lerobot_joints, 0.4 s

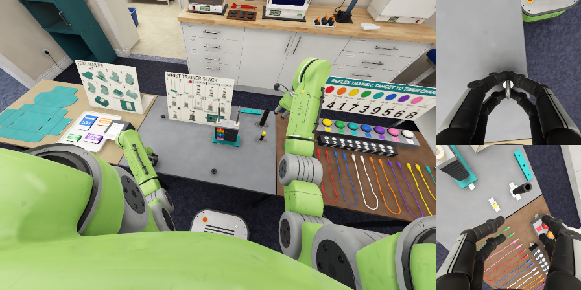R joints 0 14 60 50 127 139 156, 634 -192 275, 26 0 -96, 84 -49 23, 63, tips 18 -13 146, 18 66 147, -18 66 147, -18 -13 147. L joints 43 -10 31 82 46 -128 -9, 349 451 21, 0 0 -100, -98 20 0, 0, tips 18 5 147, 18 -6 147, -18 -4 147, -18 6 146. Torso joints 726. Base. Camera 99 14 797, 49 10 -87, 19 -98 0
{"right_j1.pos": -0.5, "right_j2.pos": 14.1, "right_j3.pos": 59.8, "right_j4.pos": 50.2, "right_j5.pos": 126.5, "right_j6.pos": 139.4, "right_j7.pos": 156.1, "right_grip.pos": 50, "right_thumb_x.pos": 18.4, "right_thumb_y.pos": -13.1, "right_thumb_z.pos": 146.5, "right_index_x.pos": 18.4, "right_index_y.pos": 65.8, "right_index_z.pos": 146.8, "right_middle_x.pos": -18.4, "right_middle_y.pos": 65.9, "right_middle_z.pos": 146.6, "right_ring_x.pos": -18.4, "right_ring_y.pos": -13.0, "right_ring_z.pos": 146.7, "left_j1.pos": 43.5, "left_j2.pos": -10.4, "left_j3.pos": 30.7, "left_j4.pos": 82.2, "left_j5.pos": 45.9, "left_j6.pos": -128.2, "left_j7.pos": -9.0, "left_grip.pos": 0, "left_thumb_x.pos": 18.4, "left_thumb_y.pos": 5.0, "left_thumb_z.pos": 146.8, "left_index_x.pos": 18.4, "left_index_y.pos": -5.6, "left_index_z.pos": 147.0, "left_middle_x.pos": -18.4, "left_middle_y.pos": -4.3, "left_middle_z.pos": 146.6, "left_ring_x.pos": -18.4, "left_ring_y.pos": 6.4, "left_ring_z.pos": 146.1, "t1.pos": 726.5, "forward.pos": 0.0, "left.pos": 0.0, "turn_left.pos": 0.0}

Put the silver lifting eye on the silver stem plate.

{"right_j1.pos": -0.5, "right_j2.pos": 14.0, "right_j3.pos": 59.8, "right_j4.pos": 50.2, "right_j5.pos": 126.5, "right_j6.pos": 139.4, "right_j7.pos": 156.1, "right_grip.pos": 50, "right_thumb_x.pos": 18.4, "right_thumb_y.pos": -13.1, "right_thumb_z.pos": 146.5, "right_index_x.pos": 18.4, "right_index_y.pos": 65.6, "right_index_z.pos": 146.8, "right_middle_x.pos": -18.4, "right_middle_y.pos": 65.8, "right_middle_z.pos": 146.6, "right_ring_x.pos": -18.4, "right_ring_y.pos": -12.9, "right_ring_z.pos": 146.8, "left_j1.pos": 43.5, "left_j2.pos": -10.9, "left_j3.pos": 32.1, "left_j4.pos": 82.5, "left_j5.pos": 47.2, "left_j6.pos": -130.2, "left_j7.pos": -7.7, "left_grip.pos": 0, "left_thumb_x.pos": 18.4, "left_thumb_y.pos": -8.8, "left_thumb_z.pos": 139.6, "left_index_x.pos": 18.4, "left_index_y.pos": 16.3, "left_index_z.pos": 135.2, "left_middle_x.pos": -18.4, "left_middle_y.pos": 15.9, "left_middle_z.pos": 135.6, "left_ring_x.pos": -18.4, "left_ring_y.pos": -12.6, "left_ring_z.pos": 136.1, "t1.pos": 726.5, "forward.pos": -0.1, "left.pos": 0.1, "turn_left.pos": 0.0}
